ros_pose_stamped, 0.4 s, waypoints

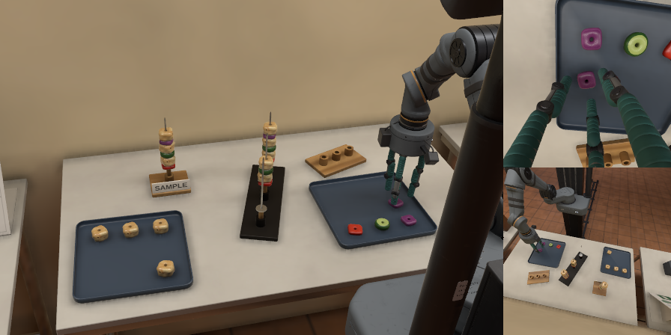R 546 -119 46, 0 0 -100, -77 64 0, 50. Base. Camera -481 524 939, 79 -20 -58, -23 -97 2
pose: {position: {x: 0.5456, y: -0.1191, z: 0.0462}, orientation: {x: 0.423, y: -0.906, z: -0.002, w: 0.001}}
gripper: {position: 0.0503}
base: {forward: 0.0000, left: 0.0000, turn_left: 0.000}

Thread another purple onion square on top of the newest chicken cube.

pose: {position: {x: 0.5467, y: -0.1208, z: 0.0209}, orientation: {x: 0.415, y: -0.910, z: -0.002, w: 0.002}}
base: {forward: -0.0001, left: 0.0000, turn_left: 0.000}
